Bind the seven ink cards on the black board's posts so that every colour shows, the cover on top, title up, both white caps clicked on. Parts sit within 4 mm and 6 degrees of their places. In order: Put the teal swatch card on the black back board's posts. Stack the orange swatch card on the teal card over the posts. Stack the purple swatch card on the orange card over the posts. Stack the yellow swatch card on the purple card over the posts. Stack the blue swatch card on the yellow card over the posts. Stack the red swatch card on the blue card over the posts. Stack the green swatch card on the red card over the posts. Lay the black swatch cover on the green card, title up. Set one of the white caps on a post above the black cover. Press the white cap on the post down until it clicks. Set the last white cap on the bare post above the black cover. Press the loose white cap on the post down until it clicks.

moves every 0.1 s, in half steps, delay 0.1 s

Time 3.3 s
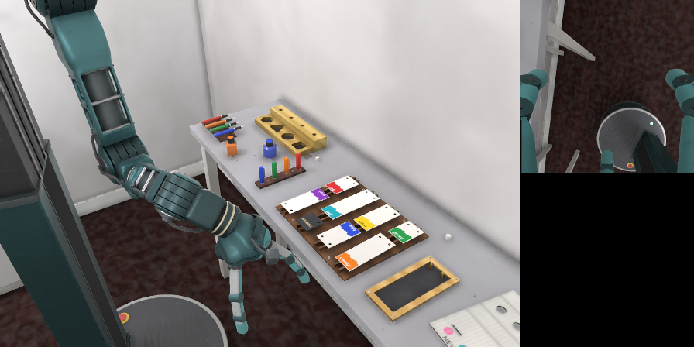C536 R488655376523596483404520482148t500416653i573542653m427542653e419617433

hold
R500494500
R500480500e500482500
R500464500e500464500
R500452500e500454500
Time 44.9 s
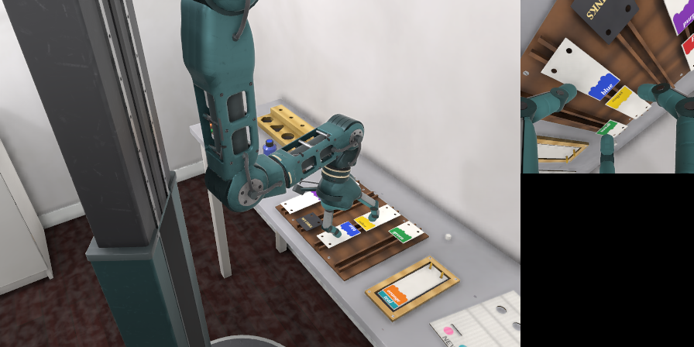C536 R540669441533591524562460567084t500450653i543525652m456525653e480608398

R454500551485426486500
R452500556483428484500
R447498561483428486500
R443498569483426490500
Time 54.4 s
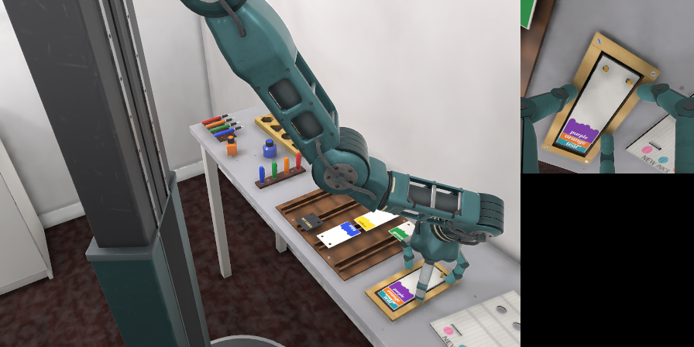C536 R576680400500600500549500413083t500450652i543525653m457525653e525596393

R500498500
R500492500
R498486509501500496500
R494480521504500491500
R486478537506500484500
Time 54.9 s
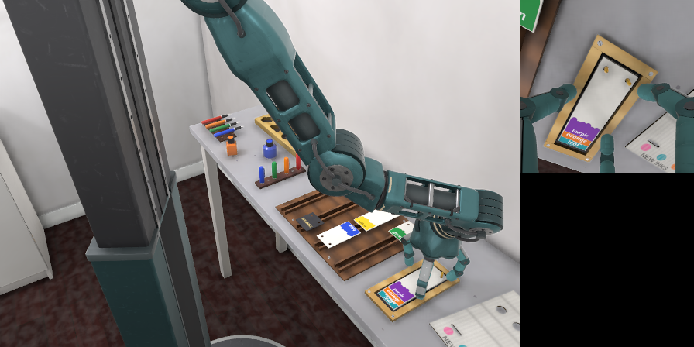C536 R576678401502600500549499413083t500450652i543525653m457525653e523597393

R478478554506500477500
R474480568507498473500
R474482574508500471500
R474484581511500472500
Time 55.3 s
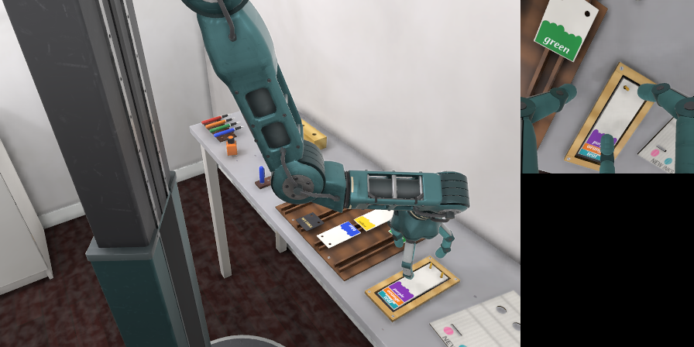C536 R572673413519598505549495413083t500450652i543525653m457525653e507604397

R472486583511500480500
R473488587509498489500
R473490593510498497500
R474490591511498503500
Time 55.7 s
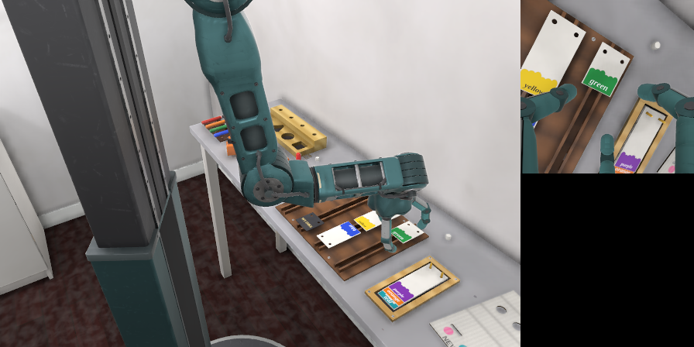C536 R566670434531594512548495413083t500450652i543525653m457525653e493607401

R476492580510498505500
R481494562507498504500
R488494543
R494496523
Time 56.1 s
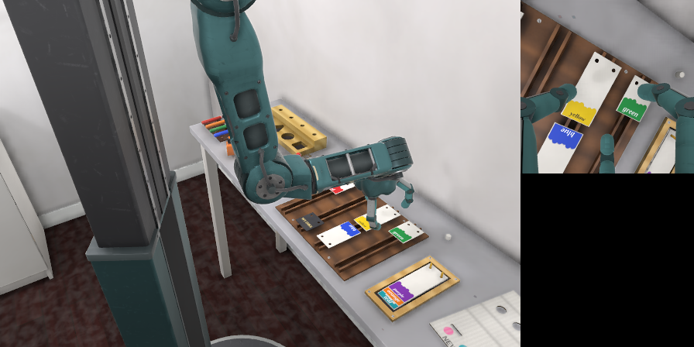C536 R562668447528595517549501413083t500450652i543525653m457525653e492607402

R498498509
hold
hold
hold
R502504499499500504500
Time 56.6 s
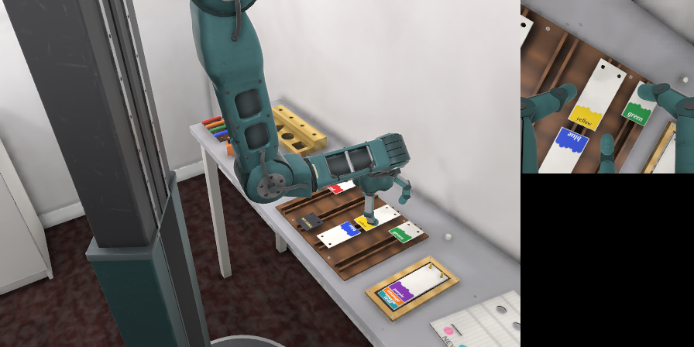C536 R562668449528594517549501413083t500450652i543525653m457525653e492607402

R502508501498500507500
R505512503493500512500
R507518504489500518500
R510524505486502523500
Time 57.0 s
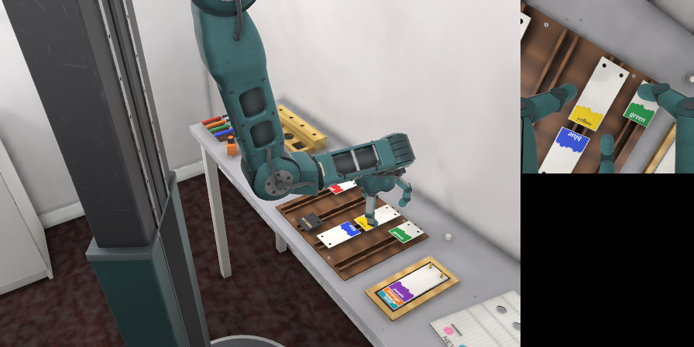C536 R562670449522597514549502413083t500450652i543525653m457525653e496607403

R510528505485502525500
R507528504485502525500
R506526505487500520500
R502524501493500512500
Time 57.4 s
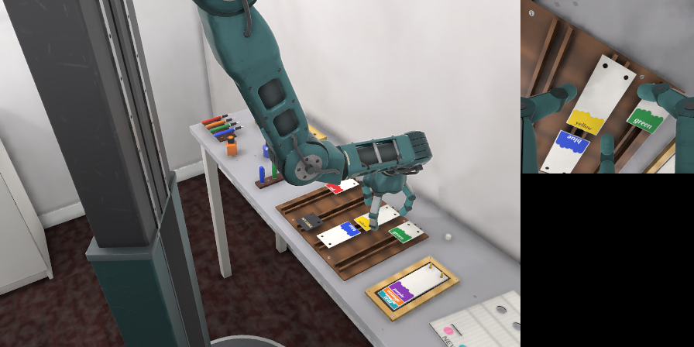C536 R563676450504600503548501412083t500450652i543525653m457525653e508603409

R502520499496500507500
R500514500
R502508501
R500504500
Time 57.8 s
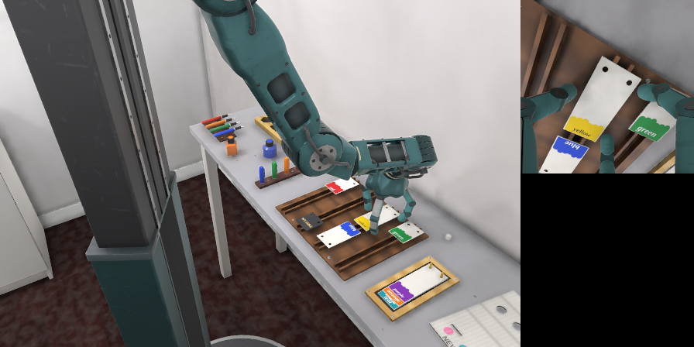C536 R564680450499600500548501412083t500450652i543525653m457525653e515600412

hold
hold
Rt500505500i496497500m504497500
hold
Rt500505500
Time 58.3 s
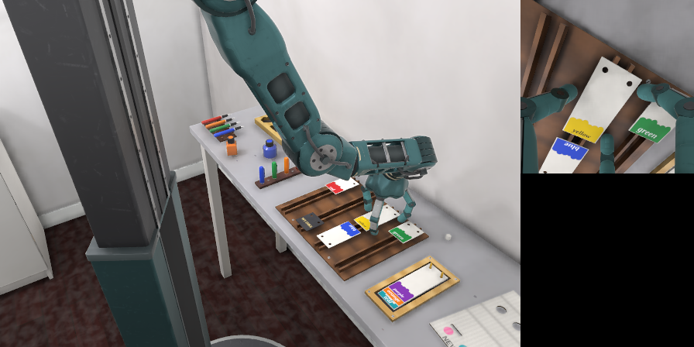C536 R564680450499600500548501412080t500452652i541524653m458524653e515600412

Rt500505500i496497500m504497500
Rt500501500i499500500m501499500
Rt500501500i498499500m502499500
Rt500501500i498499500m502499500
hold
R499498498
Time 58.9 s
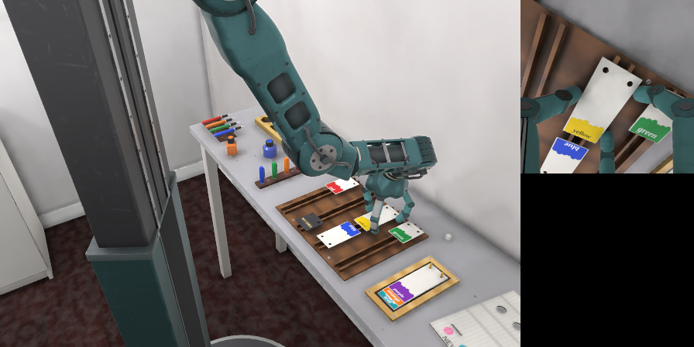C536 R564680450499600500548501412071t500456653i538522653m462522653e515600412

R499492498
R503486489503500495500t500502500
R505480474505500488500
R505476453506500479500
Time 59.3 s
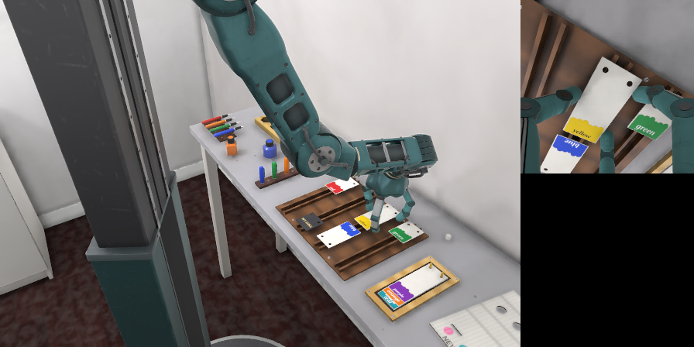C536 R564678449501600501548501412070t500456653i537522653m462522653e513601411

R508474433507500473500
R510476420508500471500
R510480412508500471500
R513488409505500480500
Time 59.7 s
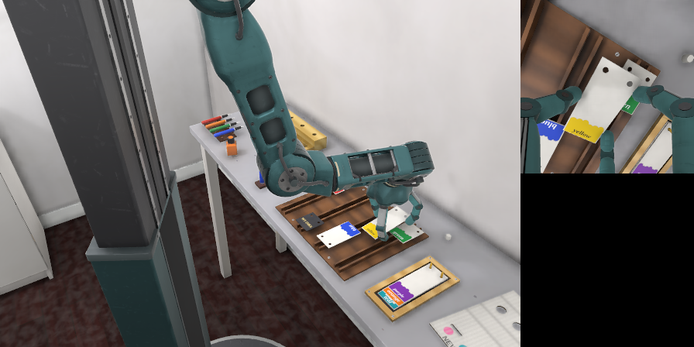C536 R566673437518598506548497412070t500457653i537522653m462522653e501606403

R515498410498500494500
R520508411494500508500
R522516410490500524500
R521518415490500530500
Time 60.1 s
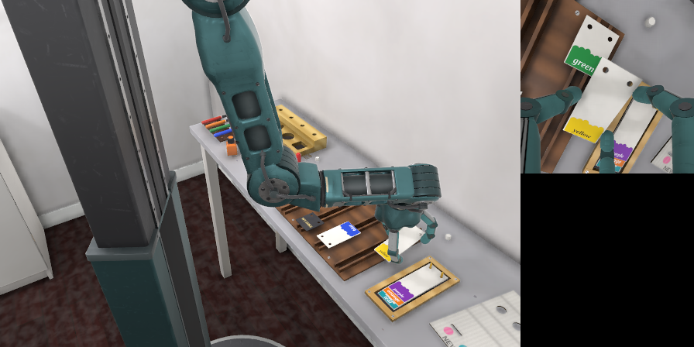C536 R570673415523597507548495412070t500457653i537522653m462522653e502605397

R518518426490500530500
R512514442493500525500
R508508462494500516500
R504504478496500509500
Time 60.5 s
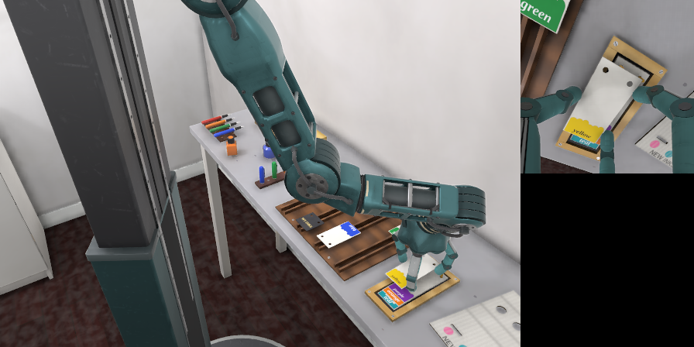C536 R572676402504600502549500413070t500457653i537522653m462522653e515601394

hold
hold
hold
hold
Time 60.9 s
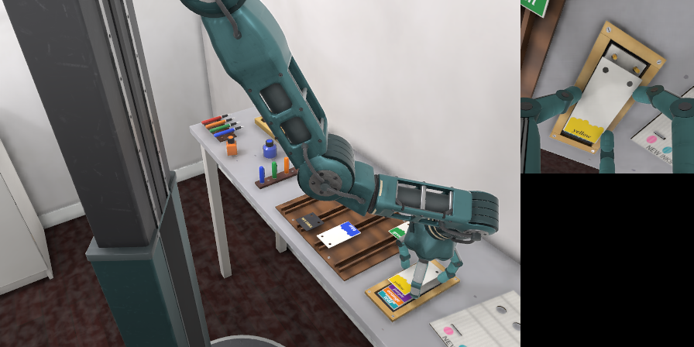C536 R573677399500600501549500413070t500457653i537522653m462522653e519599393

R502500501
R507502502
R514502504498500501500
R516502506
R514504504
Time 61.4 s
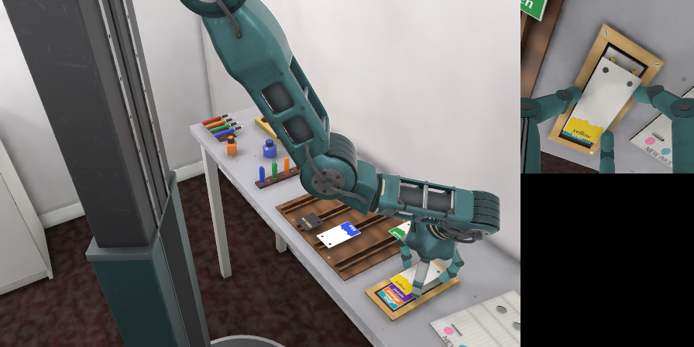C536 R574677399500600500549500413070t500457653i537522653m462522653e521598393

R509506504
R505508503
R500510500
R500510500
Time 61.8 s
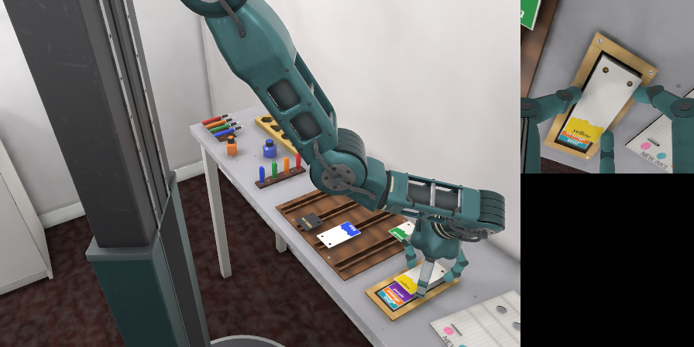C536 R576679400500600500549500413070t500457653i537522653m462522653e524596393

R502506499
hold
hold
hold
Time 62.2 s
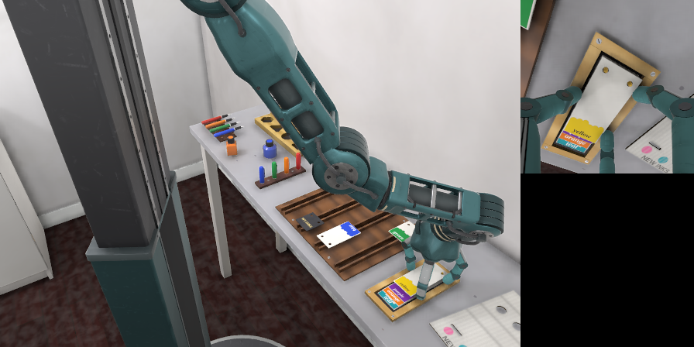C536 R576680400500600500549500413070t500457653i537522653m462522653e525596393

R498500501t500501500
Rt500499500i499500500m501500500
Ri501501500m499501500
Rt500498500i502501500m498501500
Rt500498500i503502500m497502500
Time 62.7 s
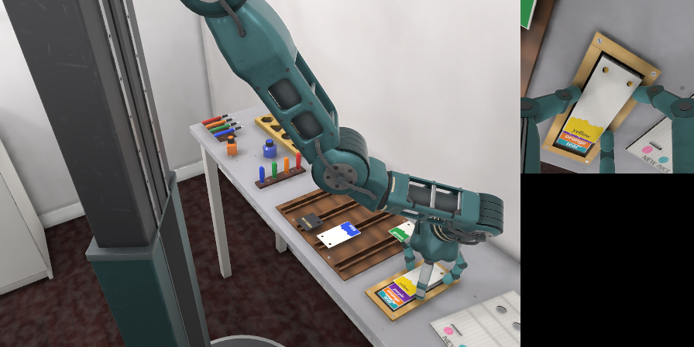C536 R576680400500600500549500413071t500455653i538522653m462522653e525596393

Rt500497500i503502500m497502500
Rt500495500i505503500m495503500
hold
hold
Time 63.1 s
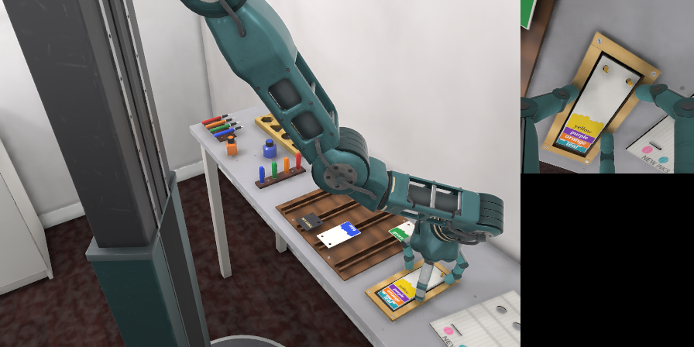C536 R576680400500600500549500413080t500451653i542524653m458524653e525596393

hold
R500498500
R498492501499498498500
R493484504500492494500
R486476510502482485500
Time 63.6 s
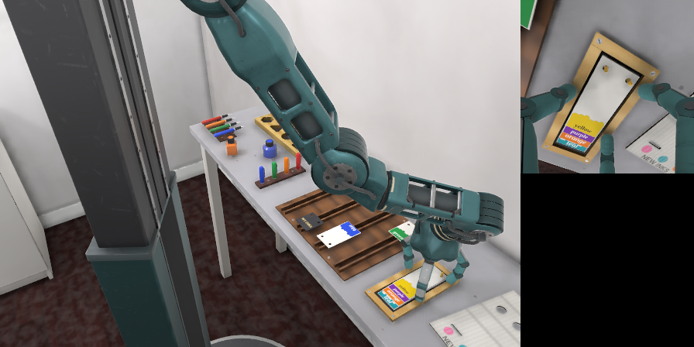C536 R576679400501600500549499413084t500450653i543525653m456525653e524597393

R475472520501468475500
R462470528498454463500
R456472534494444458500
R454474536490440457500
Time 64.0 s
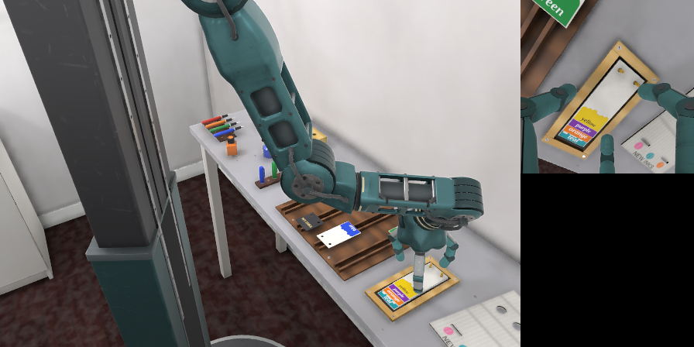C536 R572673404518598502566489425084t500450653i544525653m456525653e508603396

R458480535485436463500
R463488532480432475500
R469494528477430484500
R471500527474430491500
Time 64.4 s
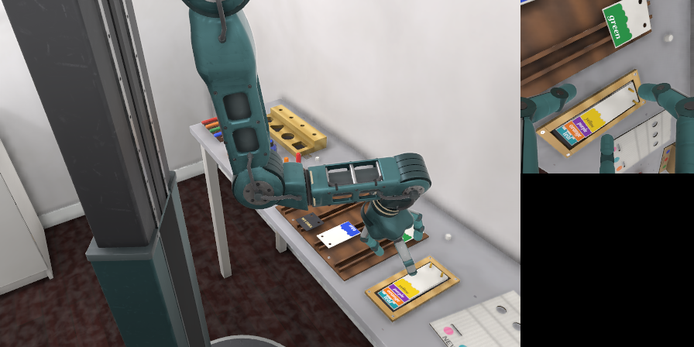C536 R564669411541591506586464464084t500450653i544525653m456525653e489607399

R471502527471428494500
R471500527472426496500
R470500525472426496500
R468502526473428493500
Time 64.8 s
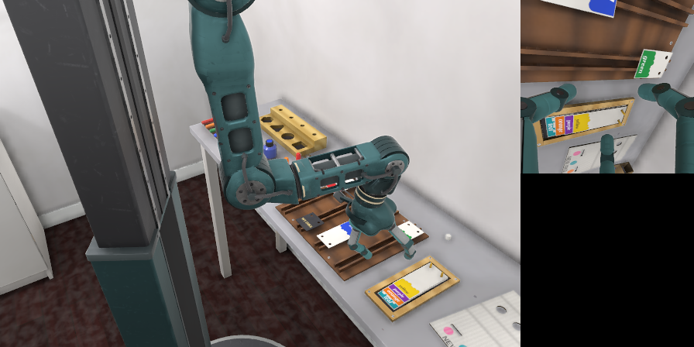C536 R558669417542590510588457520084t500450653i544525653m456525653e484608399

R471500527472428491500
R471500527472428491500
R471500527474426491500
R468502526474426491500
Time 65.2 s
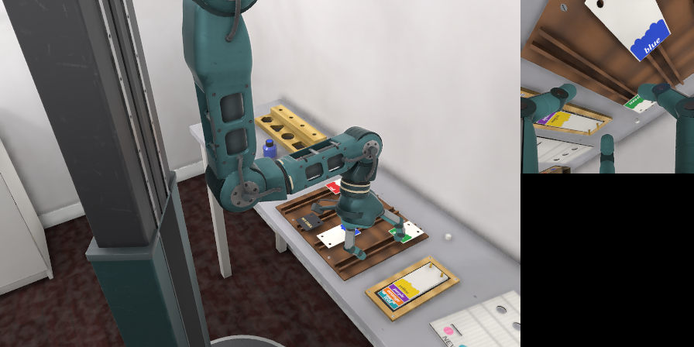C536 R550669423540590514556463574084t500450653i544525653m456525653e478608397

R469502528474426491500
R467500530475428493500
R463498532474428495500
R459498537475428499500
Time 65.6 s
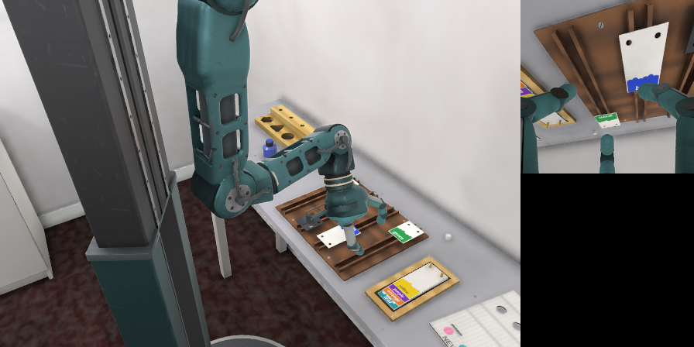C536 R544669429537591518514476596084t500450653i544525653m456525653e475607393

R457498540476430505500
R461496538479438506500
R469496530485452506500
R479498521493468504500
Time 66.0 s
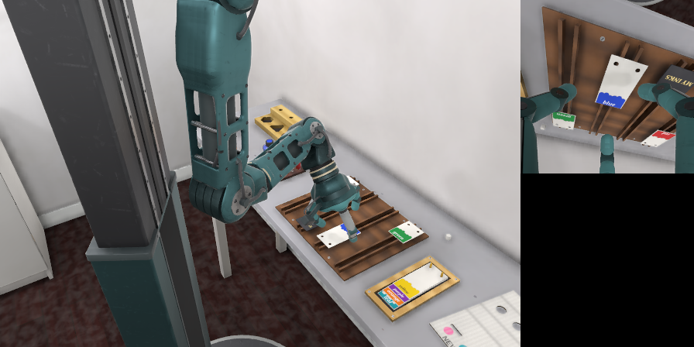C536 R535668436527595517465493593084t500450653i544525653m456525653e475607390

R489500512497482503500
R495500504
R498500501500498500500
hold
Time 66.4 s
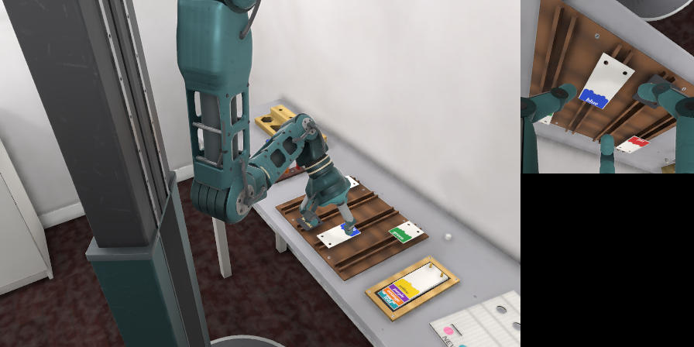C536 R532668439522596517451496587084t500450653i544525653m456525653e476607389

hold
R502504501497500503500
R502508501494500508500
R506518505489500514500
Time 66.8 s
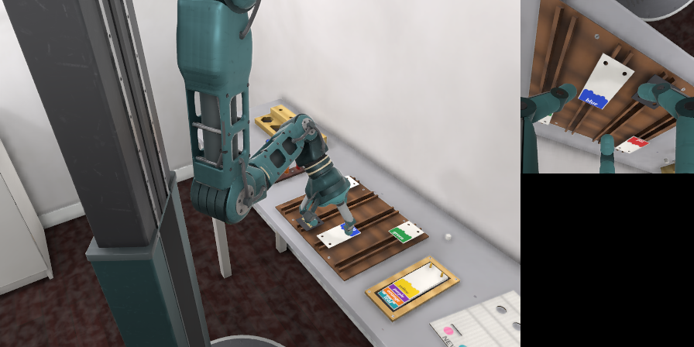C536 R532668439521596517450496587084t500450653i544525653m456525653e476607389

R508528506485502519500
R509532508481500522500
R508534506481500522500
R506532505487500518500
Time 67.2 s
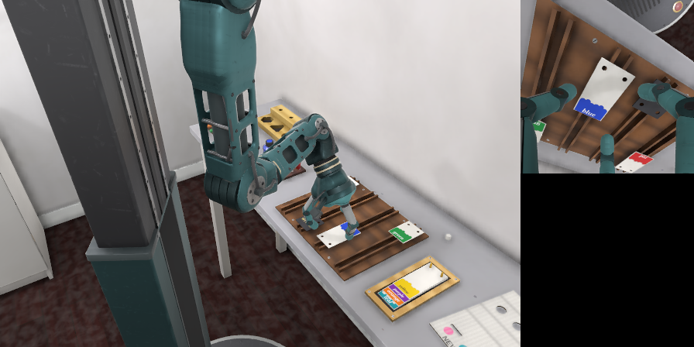C536 R533674440509599507451498587084t500450653i544525653m456525653e481608398

R503526503493500510500
R502518501497500505500
R500512500
hold
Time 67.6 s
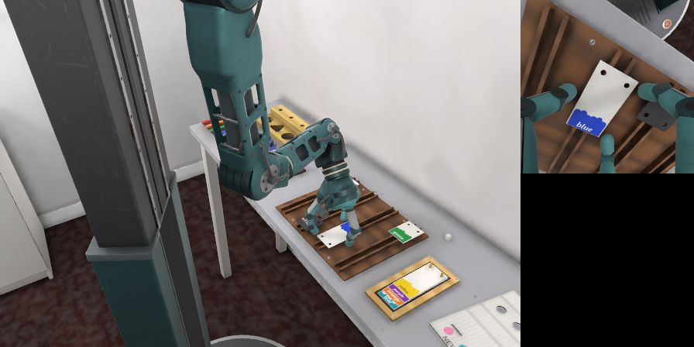C536 R534679441499600500451500587084t500450653i544525653m456525653e486607405

hold
hold
Rt500505500i496497500m504498500
hold
Rt500505500m504497500
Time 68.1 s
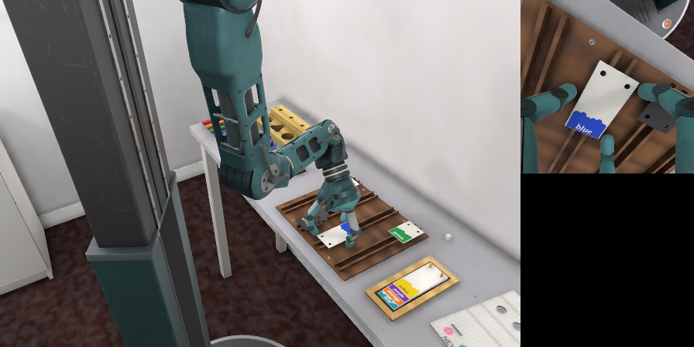C536 R534680441499600500451499587083t500451653i543525653m457525653e486607405

Rt500505500i495497500m505497500
Rt500505500i495497500
Rt500502499i498499499m502499499
hold
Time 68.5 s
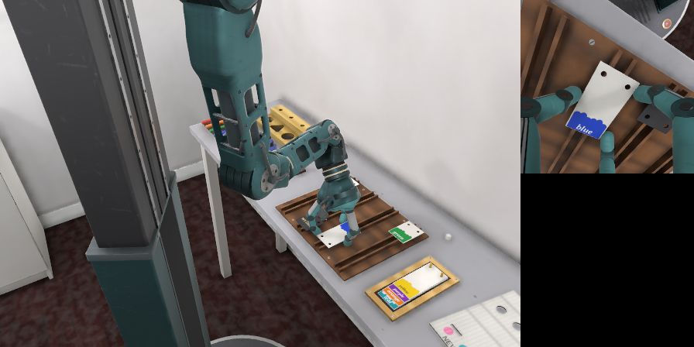C536 R534680441499600500451499587070t500457653i537522653m462522653e486607405

hold
R500498500
R501492498499502498500
R505486494501510496500
R509480489504522491500
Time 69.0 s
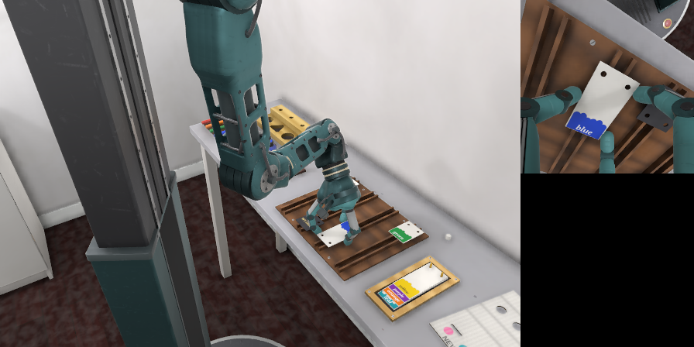C536 R534679440500600500452500588071t500456652i538522652m462522652e486607405

R515478481509540487500
R521478473513554482500
R526482469519564478500
R530484466522570477500
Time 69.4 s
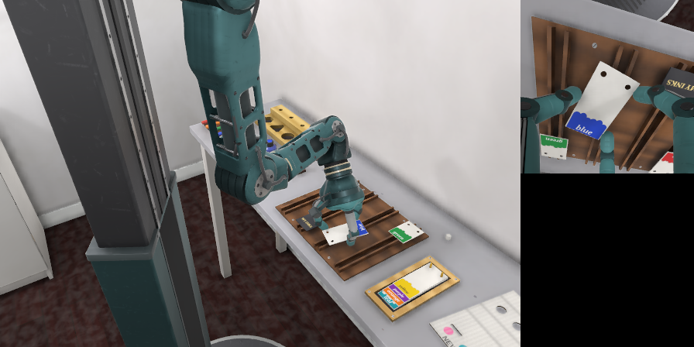C536 R539674435515599507488495599071t500456652i538522652m462522652e484608401

R530484466525572480500
R530484466530570483500
R530488466531570485500
R532490466529572492500
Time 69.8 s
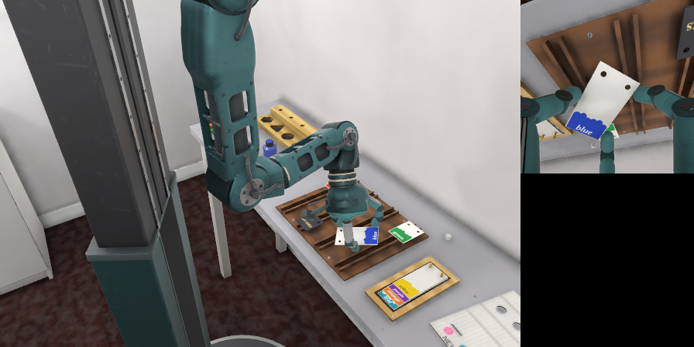C536 R545671429531594514531476592071t500456652i538522652m462522652e481608398

R534494465529572498500
R535496465526572503500
R535498465524572505500
R536500467525572507500
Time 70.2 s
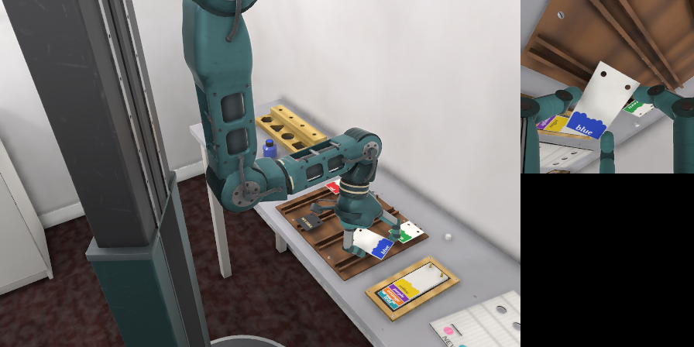C536 R552670422540591513571460558071t500456652i538522652m462522652e480608398

R536500467527574507500
R534502465526572509500
R534504465523572514500
R535508465523570520500
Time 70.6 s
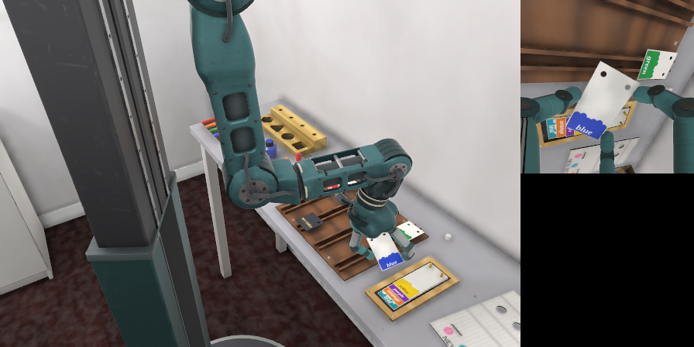C536 R559670415540591509591459506071t500456652i538522652m462522652e486608400

R536510467520570525500
R536514467517570530500
R537516468514570533500
R536516467510570535500
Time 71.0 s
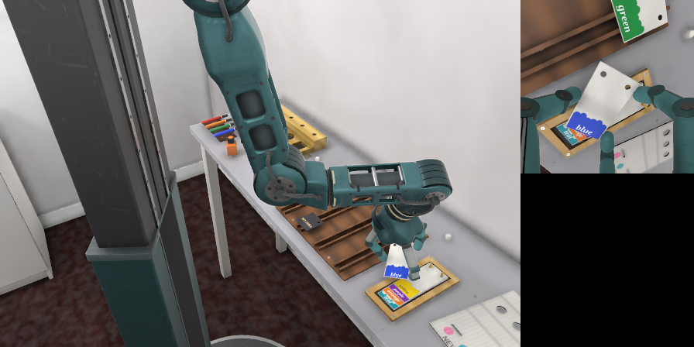C536 R567673407522597505584483448071t500456652i538522652m462522652e504605398

R533514470505568532500i500499500
R529512473502562527500i500499500
R523510479500548521500i500499500
R514506485498532513500i500499500
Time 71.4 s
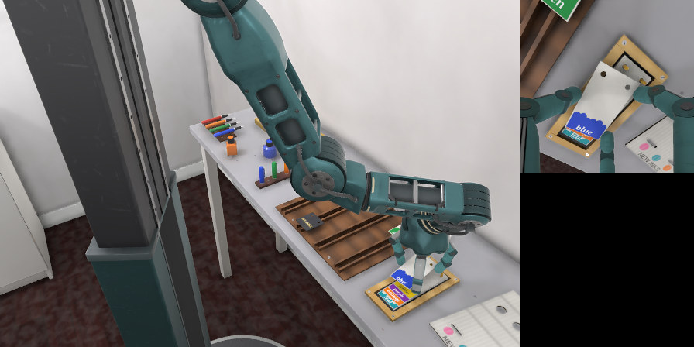C536 R573676401505600502558499419071t500456652i538522652m462522652e516601395

R506504492498518507500i500499500
Ri500499500
R500500500i500499500
Ri500499500m500499500
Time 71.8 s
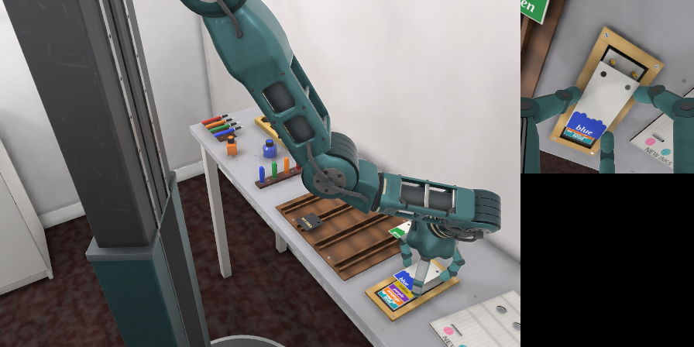C536 R574677400500600500549500413071t500456652i538522652m462522652e521598393

Ri500499500m500499500
R502500499i500499500m500499500
R506500500i499499500m500499500
R513502502m500499500
R516504506m500499500
R516508504i500499500m500499500
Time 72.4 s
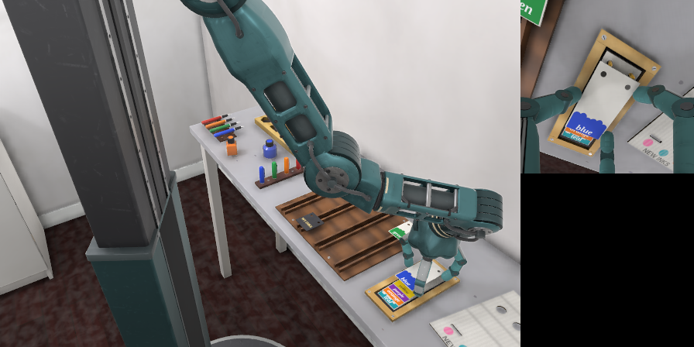C536 R575677400500600500549500413071t500456652i538522652m462522652e522597393

R509512502i500499500m500499500
R504512501i500499500m500499500
R500508500i500499500m500499500
R500504500i500499500m500499500
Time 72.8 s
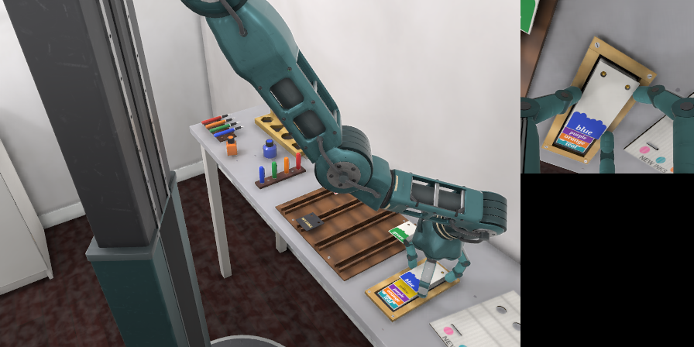C536 R577679400500600500549500413071t500456652i538522652m462522652e526595393

R500502500i500499500m500499500
Ri500499500m500499500
Ri500499500m500499500
Ri500499500m500499500
hold
Rt500499500
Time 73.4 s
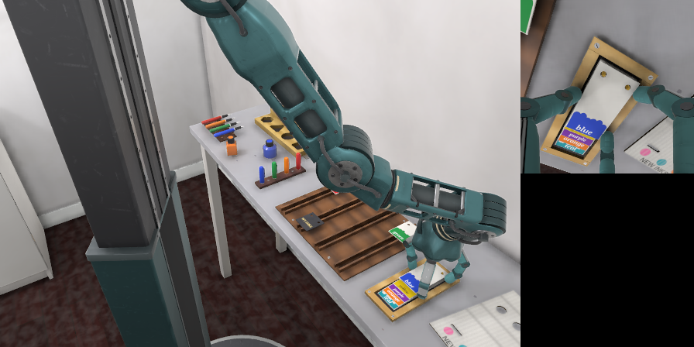C536 R577680401500600500549500413071t500456652i538522652m462522652e526595393

Ri501501500m499501500
Rt500498500i502501500m498501500
Rt500498500i503502500m497502500
Rt500496500i504502500m496502500
Rt500495500i504502500m496502500
hold
